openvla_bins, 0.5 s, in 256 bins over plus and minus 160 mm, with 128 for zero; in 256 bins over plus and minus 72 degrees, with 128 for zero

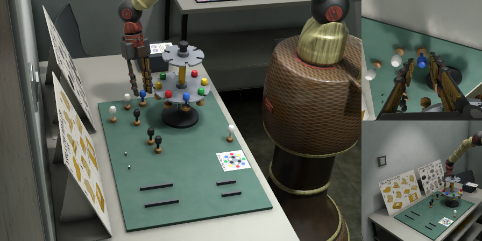R -138 -113 1931, 11 91 40, 84 -30 45, 34. Base. Camera 1146, 4 -80 -60

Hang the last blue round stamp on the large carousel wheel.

128 126 127 128 128 128 35 128 128 128
